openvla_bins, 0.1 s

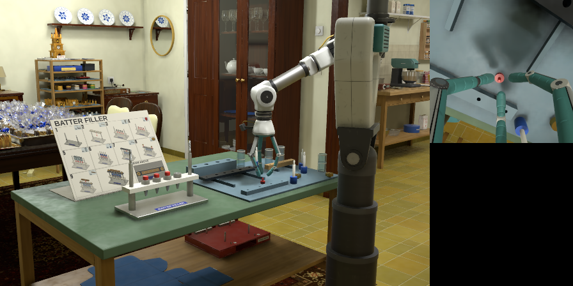R 182 112 1830, 0 98 19, 77 -12 62, 27, tips 0 -20 200, 18 10 200, -17 10 200. Base. Camera 507, 0 -98 -19

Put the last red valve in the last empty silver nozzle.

128 130 129 128 128 128 39 128 128 128 128 128 128 128 128 128 128 128 128
